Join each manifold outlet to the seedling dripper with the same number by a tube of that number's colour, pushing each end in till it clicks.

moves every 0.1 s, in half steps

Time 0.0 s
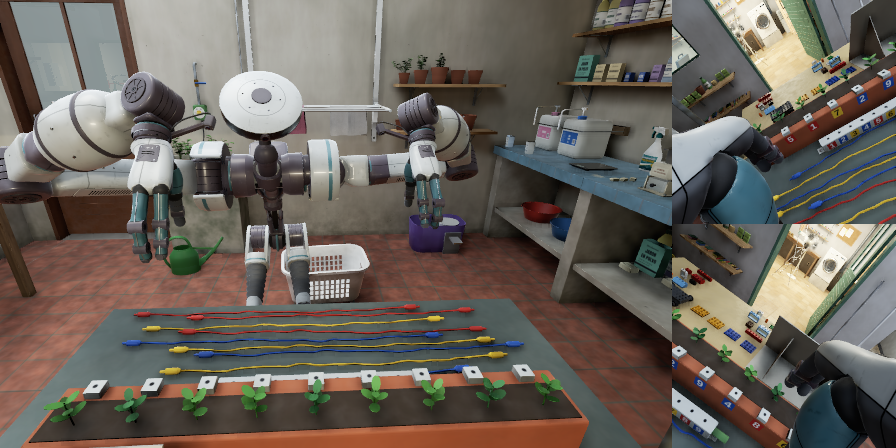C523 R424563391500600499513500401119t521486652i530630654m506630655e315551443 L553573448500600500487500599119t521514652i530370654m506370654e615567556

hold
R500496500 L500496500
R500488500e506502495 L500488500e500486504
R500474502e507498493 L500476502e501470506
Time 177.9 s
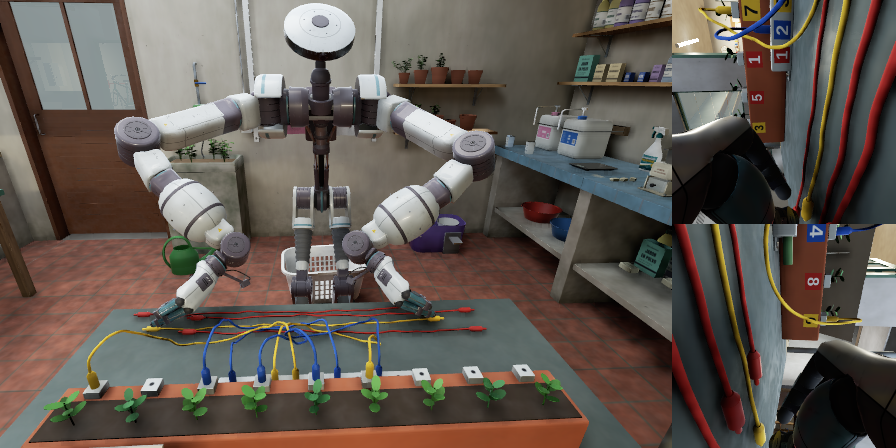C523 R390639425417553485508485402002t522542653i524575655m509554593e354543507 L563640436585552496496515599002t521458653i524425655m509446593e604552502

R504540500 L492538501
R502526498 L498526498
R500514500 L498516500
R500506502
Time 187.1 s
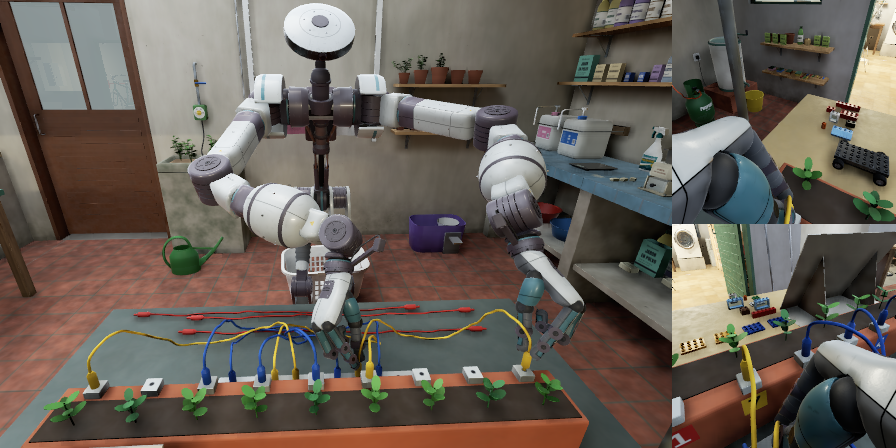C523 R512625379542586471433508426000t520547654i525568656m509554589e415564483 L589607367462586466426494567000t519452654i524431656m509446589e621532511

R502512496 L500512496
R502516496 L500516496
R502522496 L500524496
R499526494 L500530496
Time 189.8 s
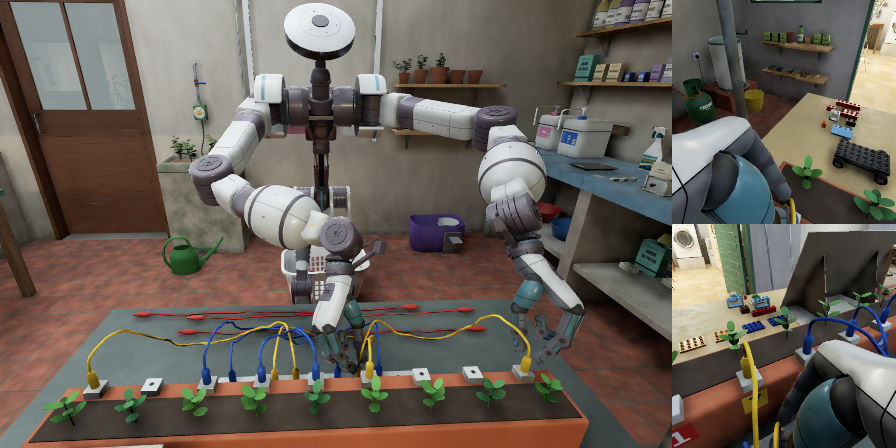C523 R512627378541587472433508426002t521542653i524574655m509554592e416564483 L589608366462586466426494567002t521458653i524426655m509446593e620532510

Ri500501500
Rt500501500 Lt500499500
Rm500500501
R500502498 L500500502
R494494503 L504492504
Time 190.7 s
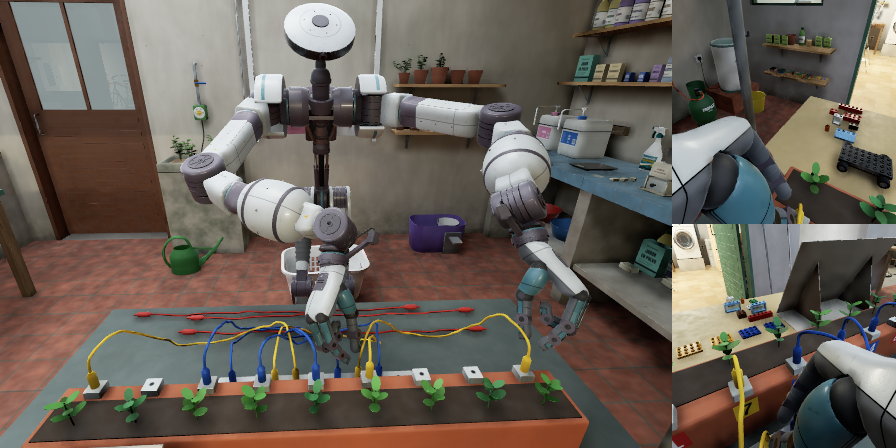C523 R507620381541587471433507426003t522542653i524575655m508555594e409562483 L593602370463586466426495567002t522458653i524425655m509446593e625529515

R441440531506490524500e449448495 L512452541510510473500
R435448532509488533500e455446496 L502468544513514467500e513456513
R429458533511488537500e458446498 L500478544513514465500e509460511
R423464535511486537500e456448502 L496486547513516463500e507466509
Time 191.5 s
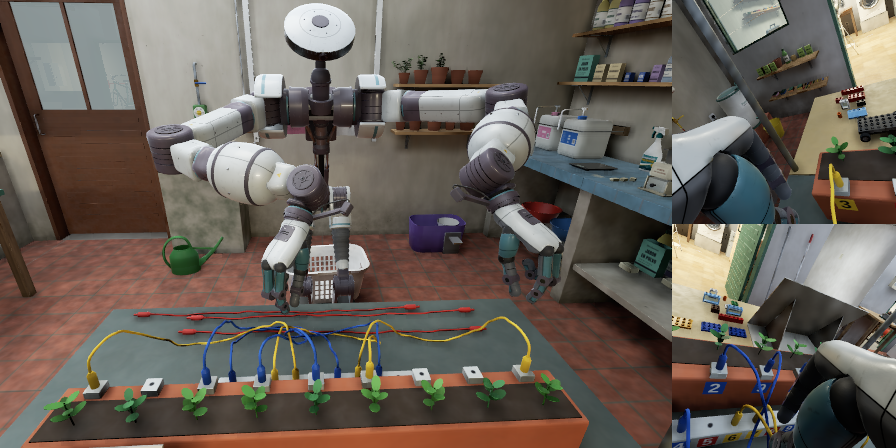C523 R478604395504599484447489416003t522542653i524575655m508555593e388542484 L594593389500598482441515580002t522458653i524425655m509446593e630516520

R409492538509486537500e451464516 L487516553513514465500e498486500
R409500540511486537500e453468516 L485522554513514463500e496488496
R409506540511488537500e455472518 L485526554513514463500e493492493
R411512538510488539500e460478520 L483530552513514465500e489496489
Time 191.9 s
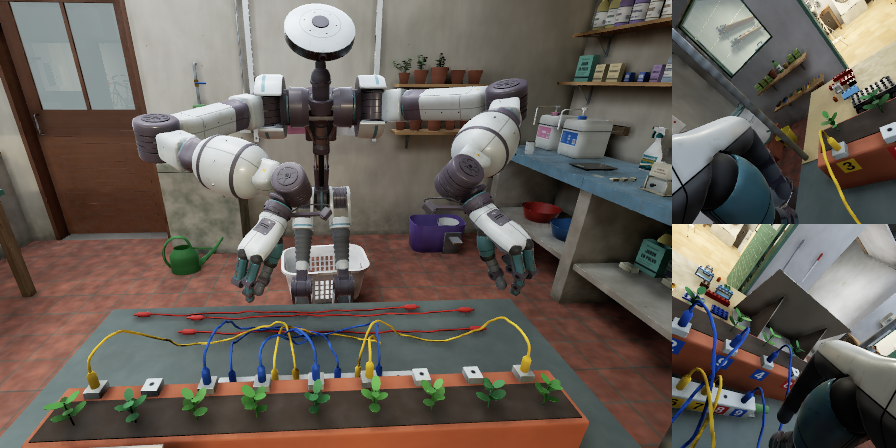C523 R458603403479597489460482410003t522542653i524575655m508555593e378536488 L592597400524596489454521586002t522458653i524425655m509446593e630514520

R415514536509488537500e464480519 L484532548513514465500e487496485
R419522535511488537500e467484517 L486542547513514465500e482500482
R421530535511486537500e469490517 L486546547513514463500e480504478
R427534533509486537500e477494514 L486546543513514463500e480516478
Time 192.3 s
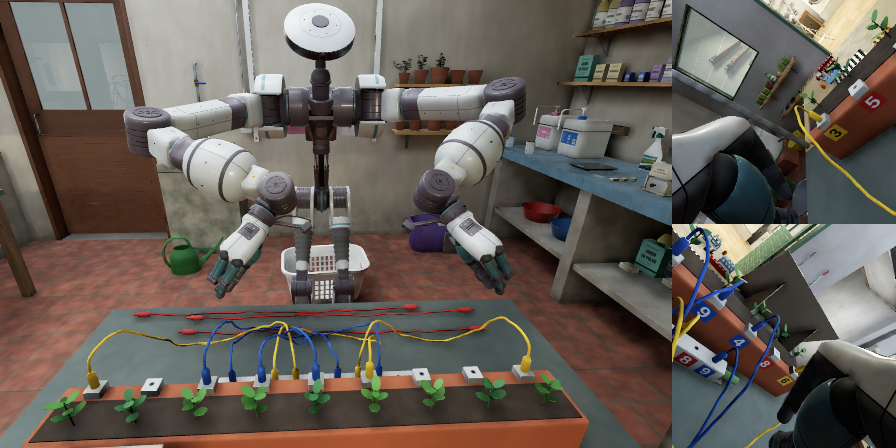C523 R437607412452587492476478405003t522542653i524575655m508555593e371532492 L590605412549587493471524593002t522458653i524425655m509446593e627514517

R431540532509488537500e483498512 L488552541513512465500e486538479
R438544530509488537500e490504505 L487556539511512465500e480542480
R446552527509486537500e498508502 L489562537511514465500e480548478
R454556522509486537500e506512497 L491562531511514465500e478552478
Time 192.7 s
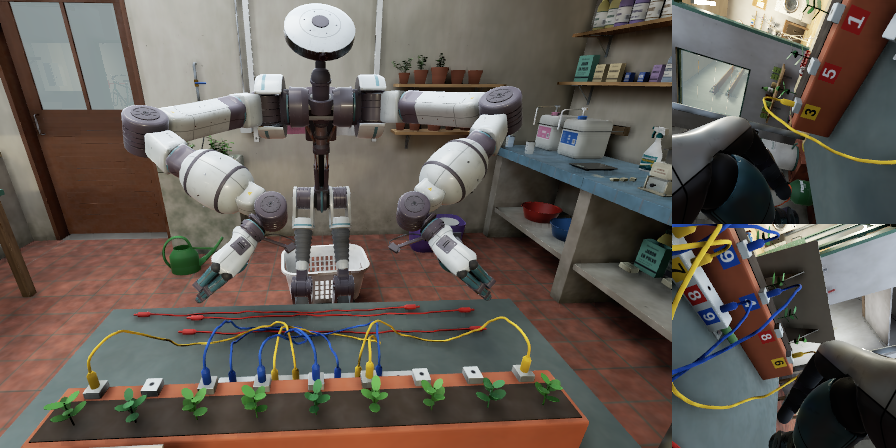C523 R425614418434575492488479403003t522542653i524575655m508555593e368533494 L589614420567574494484522596002t522458653i524425655m509446593e623521513

R458566522509488535500e515520493 L492572527513514465500e472554474
R465574517507490534500e521530490 L494578523511512467500e474566480
R473580514506490528500e525536490 L496582518510510473500e474570482
R483580510505494516500e523540492 L499580512505506484500e477560486
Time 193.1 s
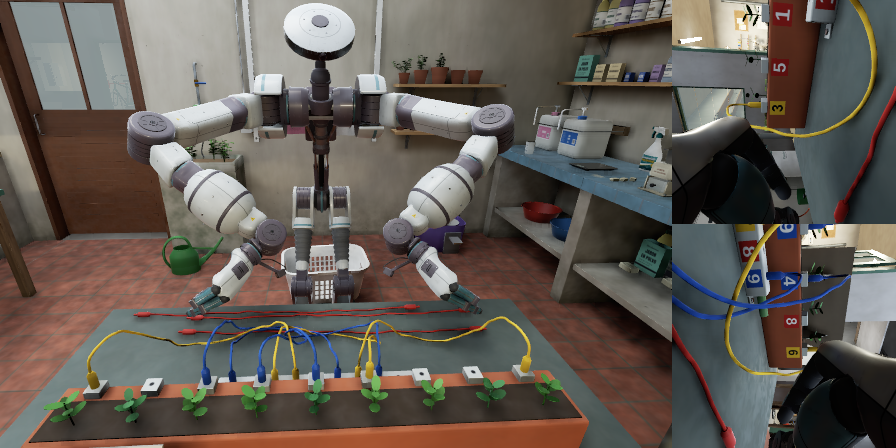C523 R416628421418557489501483401003t522542653i524575655m508555593e372538492 L588628425582557492498516599002t522458653i524425655m509446593e618535509

R492562505e518532496 L501564506e481540490
R498536502 L498536502
R498514502
L500500500
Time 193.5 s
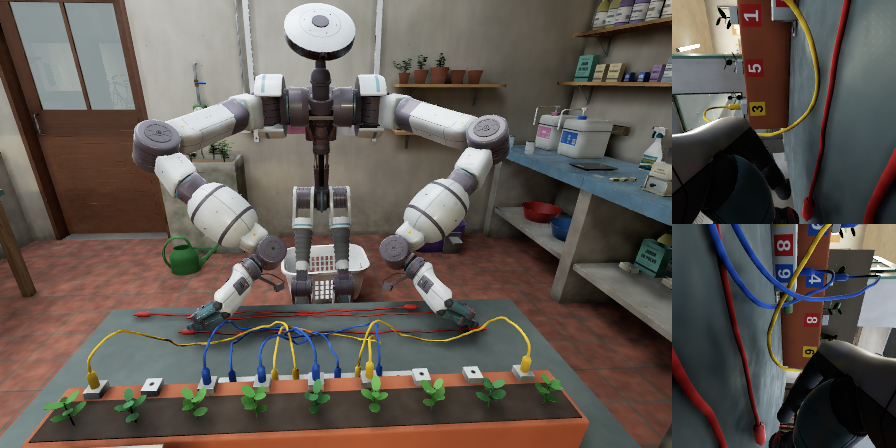C523 R414638422416553489504485401003t522542653i524575655m508555593e374543492 L588639426585552491501515599002t522458653i524425655m509446593e615540507

R500500500500500500500
hold
R500500500
R502508500 L496510498
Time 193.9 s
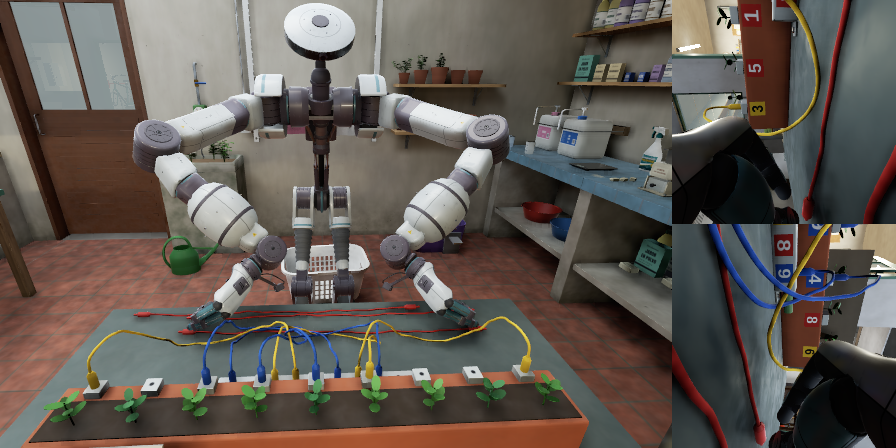C523 R414638422416553489504485401003t522542653i524575655m508555593e374543492 L588639426585552491501515599002t522458653i524425655m509446593e615540507

R506526499 L492526499502500500500
R508538501 L492538499502498500500
R504534500 L496534500
R500522500 L500520500
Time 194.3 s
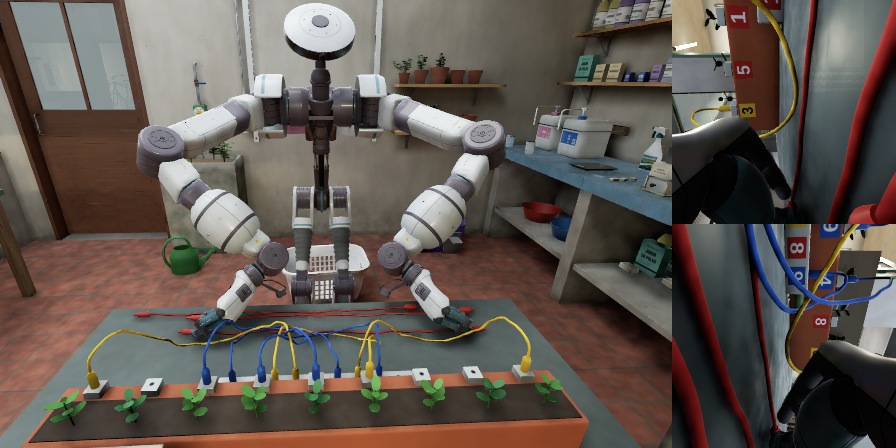C523 R415644422416553489504485401003t522542653i524575655m508555593e376547491 L587644426585552493500514599002t522458653i524425655m509446593e613545506

L500510502
R498504500 L500506502t502501501
Rt503499501
Rt503498501 Lt504502501
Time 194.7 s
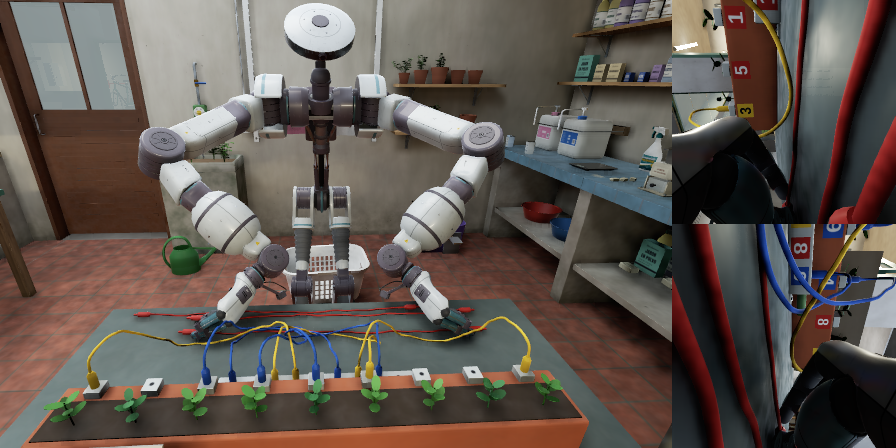C523 R415645422416553489504485401002t519543653i524575655m508555593e377548491 L587646426585552493500515599001t519457653i524425655m509446593e612545506

Rt502502501i500498501 Lt503499501i500503500
R498508500t502505500i500497500 L502508500t503496500i500504500
Ri500496500 Li500504500
Rt503506500i501494500 Lt503495500i500505500
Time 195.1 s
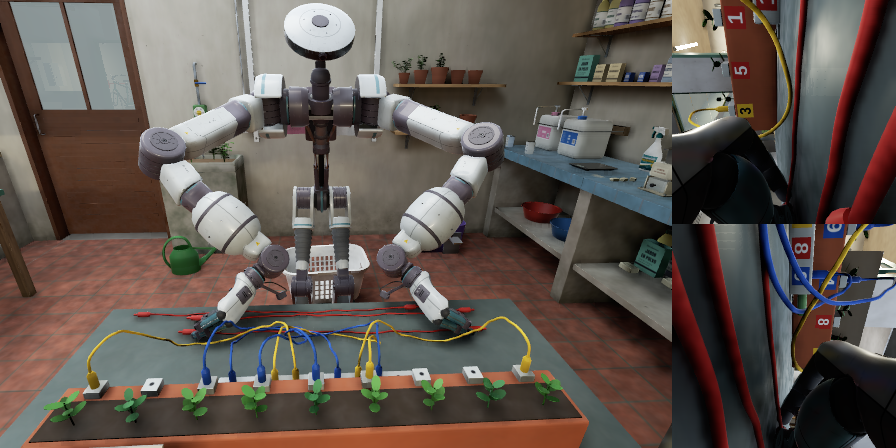C523 R415645422416553489504485401000t518546653i524573655m508555593e377548491 L587646426585552492500515599000t518455653i524428655m509446593e612546506

Rt503505500 Li501506500
Rt503505500i501493500 Lt503496500i501506500
R498502498t503507498i501490497m500500499e500494498 L502502500t503493498i501509497m500500499e500492498
R498494498t503508498i502490497m500500498e498488498 L502494500t503492498i501509497m500500498
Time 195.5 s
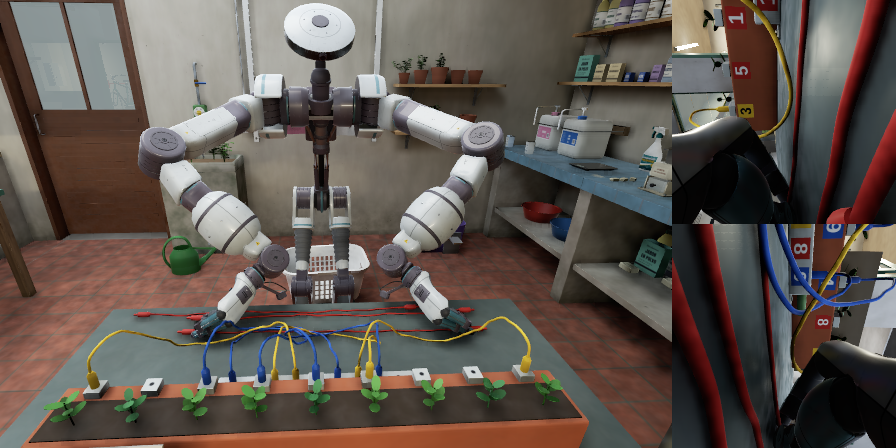C523 R415645422416553489504485401000t519549653i524570656m508555593e377548491 L587645426585552492500515599000t519452653i524431656m509446593e612545506

R498482498t503509498i502489497m500500497e492482501 L502480500m500500497
R498464498e486476501 L502464500
R500460500m500500498e488476501 L500462500m500500498
R498478502500500500500m500500498 L502480502m500500498
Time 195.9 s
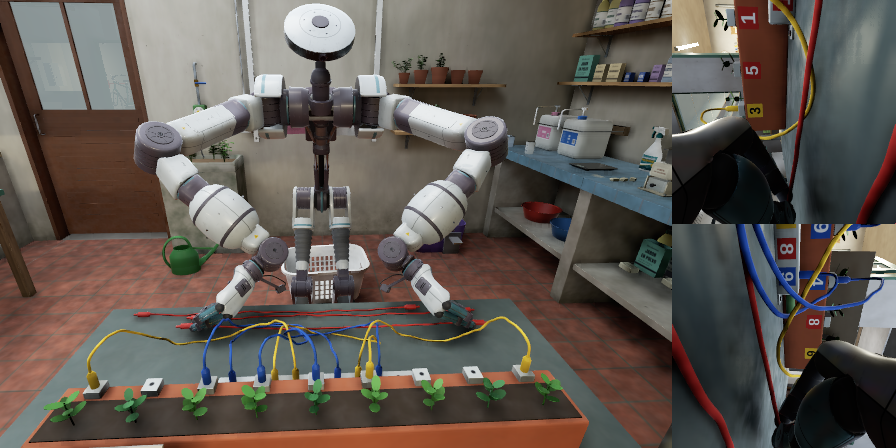C523 R415639422416553489504485401000t520548654i525568656m508555590e375544491 L587640426585553492500515599000t520452653i524431656m509446590e614541506

hold
hold
R500504500
hold
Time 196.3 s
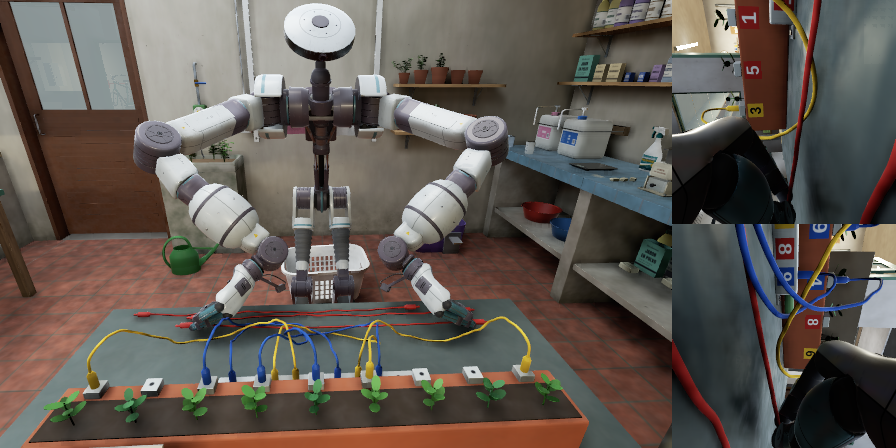C523 R415639422416553489504485401000t520548654i525568656m508555589e375543491 L587640426585553493500514599000t520452653i524431656m509446589e614541506

hold
hold
hold
hold
R501478506 L499476508500500502500
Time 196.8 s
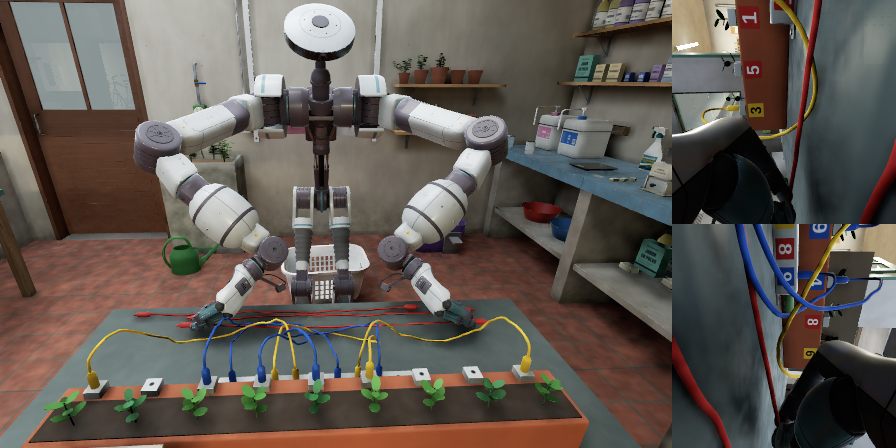C523 R415639422416553488504485401000t520548654i525568656m508555589e375544491 L587639426585553493500515599000t520452653i524431656m509446589e614541506

R501452514500500496500 L498450518498500504500
R503424530495500488500e458456520 L497424536493500511500e545454534
R500418546490500483500e444454529 L495418557490500519500e559452549
R503420556482500480500e439464538 L492420569480500524500e568464562
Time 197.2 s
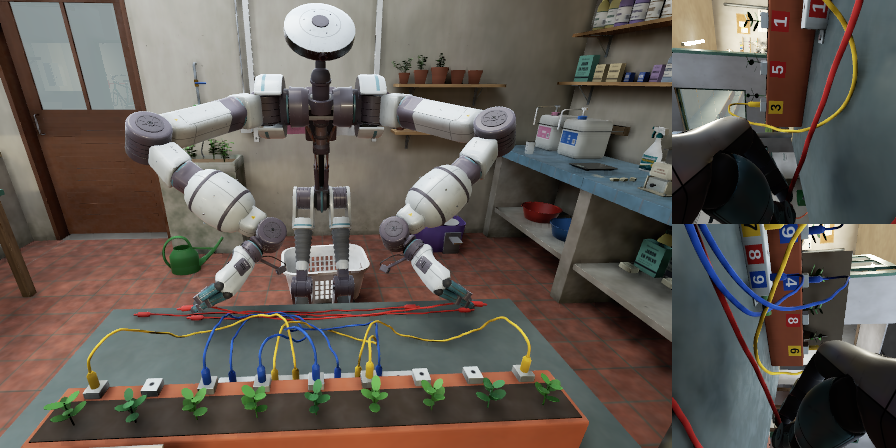C523 R416626427420558486504481402000t520548654i525568656m508555589e367536495 L586626432581558490499519598000t520452653i524431656m509446589e623533513

R504440564476500478500e441484541 L491438579474500524500e566484568
R508452562474500474500e447494541 L491450575470502525500e560494569
R515460553473498472500e453498536 L490456565472502527500e554496567
R528460544475496472500 L489456553472504527500e548498564
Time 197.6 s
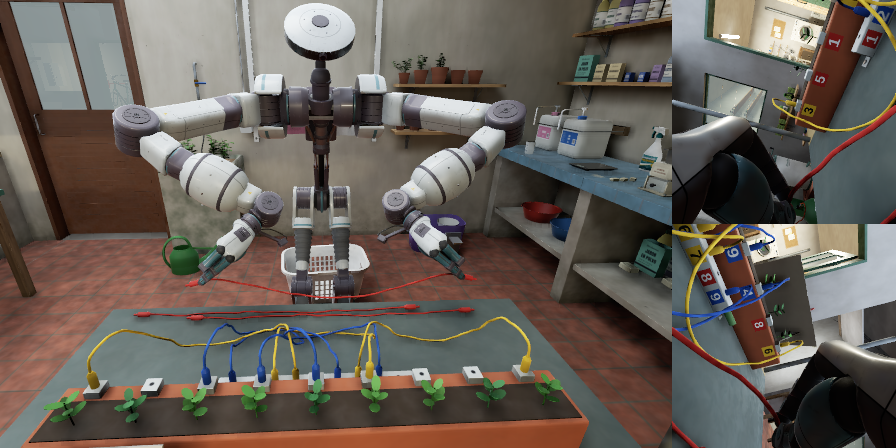C523 R418616439432569474500464407000t520548654i525568656m508555589e356534504 L583616447568569476495536593000t520452653i524431656m509446589e636531527

R541458534475494472500 L485450539472504527500e542498561
R552456523475494470500 L482444528472506529500e535494557
R560460517477494470500 L481444516474508528500e533492555
R563464506479492470500 L480452504477508530500e529494550
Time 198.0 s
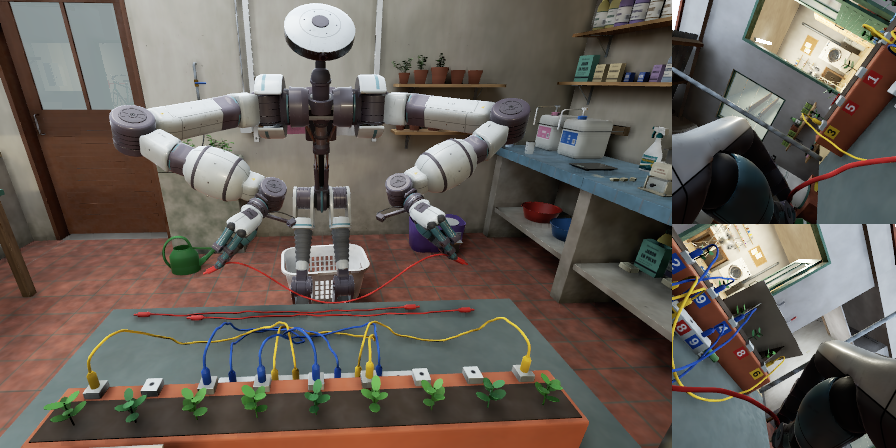C523 R429607444449576459494450414000t520548654i525568656m508555589e353534506 L579605452552575460490552585000t520452653i524431656m509446589e644530540

R562468498481490468500 L481458492479510532500e524496546
R567474490483488465500 L480464482481512532500e522496542
R573476483485486465500 L478466474483512532500e517498535
R584474474489486467500 L473468462487512531500e512492521
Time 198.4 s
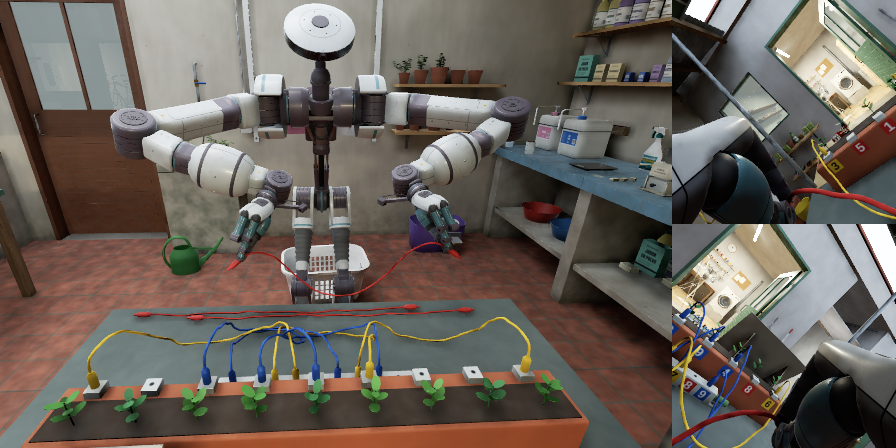C523 R444601442472579446488441420000t520548654i525568656m508555589e354536506 L573597449532578446483561578000t520452653i524431656m509446589e648529548

R591480468495486468500 L472476452491512533500
R595482461497488468500e534512473 L469478443495512531500
R595484457499488470500e538508471 L469482441497512528500
R597486457499488472500e543508468 L466482437498512526500
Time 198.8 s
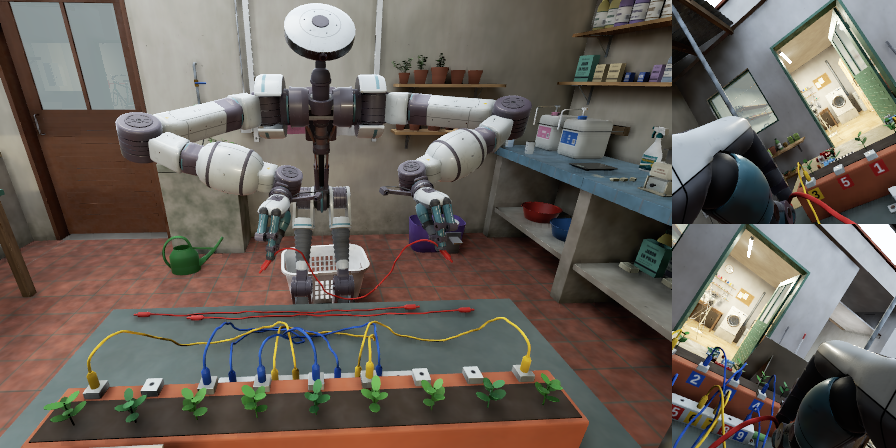C523 R464597435494582443482443420000t520548654i525568656m508555589e361538500 L566592437510580441477560577000t520452653i524431656m509446589e648527547

R596488455500488474500e547512468 L468486437498510526500
R594488451500490478500e553512465 L468488433498510522500
R594490449502492480500e557514465 L468492431500508520500
R593490445504492480500e559512467 L467490425502508520500
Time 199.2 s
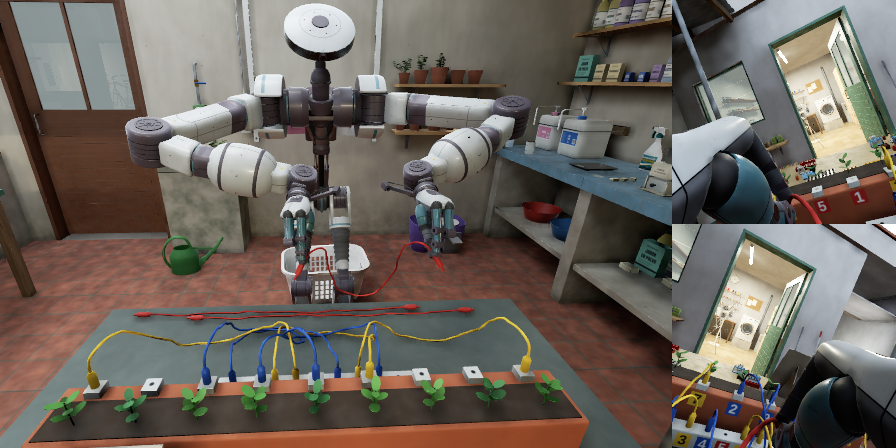C523 R485594425511582444478447418000t520548654i525568656m508555589e372540493 L559589424493580440472556578000t520452653i524431656m509446589e645527541

R591490442506492479500e557508469 L467490423506508522500
R589492438512492479500e558504471 L471492418510508523500
R586492434516492478500e556502473 L472492412516506523500
R584490428520492476500e554500475 L473492406520506524500
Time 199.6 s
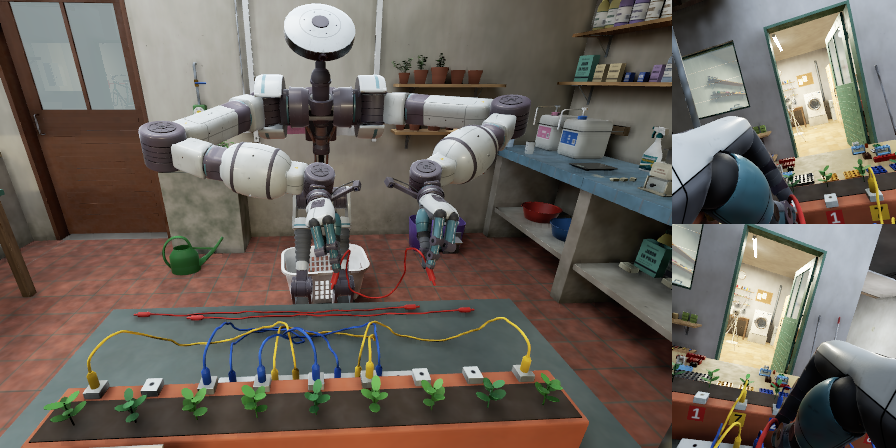C523 R504592413526583451476457413000t520548654i525568656m508555589e384541486 L552588407477582447468545583000t520452653i524431656m509446589e639525531

R577494423524494476500e554502477 L475496400522506526500e454474438
R571496415526494474500e554502479 L481498395525504528500e448470434
R564500412526496474500e557502481 L482498391525502528500e437466429
R555512417526498478500e559506483 L485506397524502524500e429464428
